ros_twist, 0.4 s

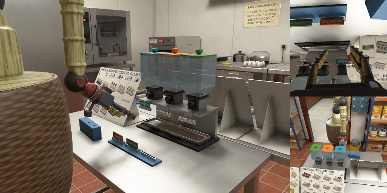R 542 -7 120, 75 -20 -63, 26 97 0, 83. Base. Camera -208 -598 435, 81 53 -24, 54 -84 -2

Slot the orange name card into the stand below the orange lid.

twist: {linear: {x: -0.149, y: 0.013, z: -0.092}, angular: {x: -0.03, y: -0.12, z: 0.00}}
gripper: {position: 0.083}
cmd_vel: {linear: {x: 0.000, y: 0.000}, angular: {z: 0.000}}
